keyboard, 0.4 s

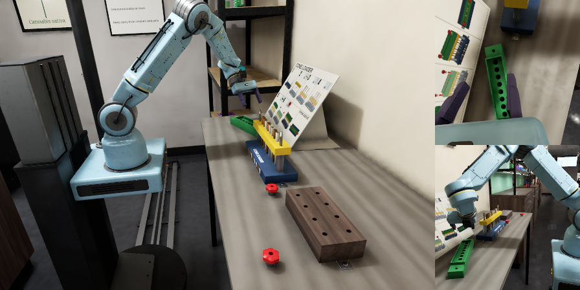R 102 290 1075, 30 78 -54, -88 1 -48, 68. Base. Camera 428, -2 40 91, 100 4 0

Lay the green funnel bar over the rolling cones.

> a3 f32 w20
